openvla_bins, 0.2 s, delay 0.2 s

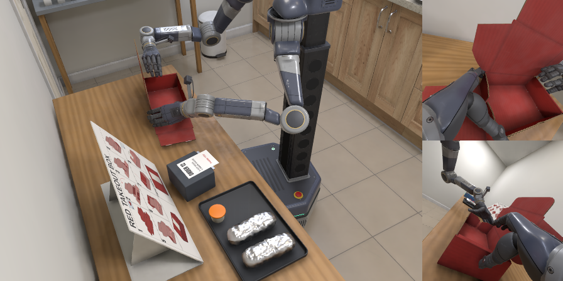R -220 -275 1548, 20 98 2, 13 0 -99, 90, tips 15 -5 125, 21 99 126, 4 101 125, -13 101 121, -28 101 104. L -163 -129 1431, -15 -15 98, 95 -30 10, 96, tips 17 37 106, 21 -130 107, 4 -130 108, -13 -131 104, -30 -124 84. Base. Camera 916, -6 -74 -67

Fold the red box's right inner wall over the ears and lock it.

128 128 130 128 128 128 224 128 123 127 128 128 127 128 127 128 128 127 128 128 127 128 128 128 128 128 128 128 255 128 128 128 128 128 128 128 128 128 128 128 128 128 128 128 128 128 128
